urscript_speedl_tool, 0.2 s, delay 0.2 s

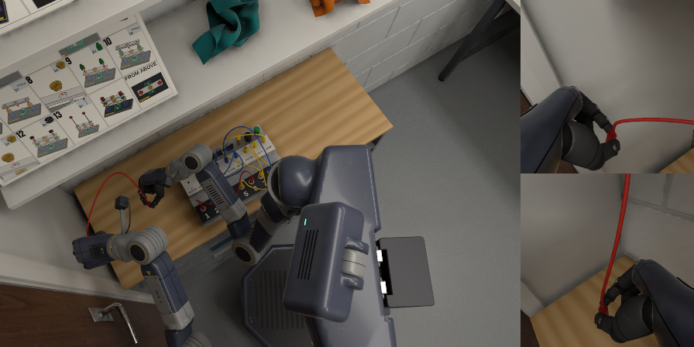R -327 1235 328, -25 76 -59, -91 2 42, 1, tips 15 34 124, 17 57 126, 7 44 63, -10 42 56, -22 41 51. L -427 1070 189, -40 86 32, 89 28 36, 2, tips 15 -34 124, 16 -57 125, 6 -45 63, -10 -43 56, -22 -41 51. Base. Camera 1444, 1 95 32, 100 -1 0

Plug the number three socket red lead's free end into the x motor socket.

speedl(in_tool([-0.004, -0.020, -0.037, -0.04, 0.00, 0.06]), a=5) # right
rq_move(255) # right
set_thumb([0.000, 0.000, 0.000]) # right
set_index([0.000, 0.000, 0.000]) # right
set_middle([0.000, 0.000, 0.000]) # right
set_ring([0.000, 0.000, 0.000]) # right
set_little([0.000, 0.000, 0.000]) # right
speedl(in_tool([-0.005, 0.009, -0.015, -0.05, 0.08, -0.02]), a=5) # left
rq_move(255) # left
set_thumb([0.000, 0.000, 0.000]) # left
set_index([0.000, 0.000, 0.000]) # left
set_middle([0.000, 0.000, 0.000]) # left
set_ring([0.000, 0.000, 0.000]) # left
set_little([0.000, 0.000, 0.000]) # left
set_base([0.000, 0.000, 0.00])
